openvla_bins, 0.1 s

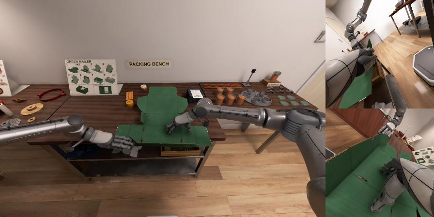R 101 148 726, -3 74 67, -100 -1 -3, 104, tips 9 -9 132, 25 112 135, 8 112 135, -12 114 131. L -263 232 643, 25 73 63, -97 18 18, 39, tips 31 -105 101, 29 -155 104, 5 -166 110, -17 -155 107. Base. Camera 1385, 0 -75 -66

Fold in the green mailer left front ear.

128 128 128 128 128 128 223 128 128 128 128 128 128 128 128 128 128 128 128 134 117 132 129 128 136 96 128 128 128 128 128 128 128 128 128 128 127 127 128 128 128
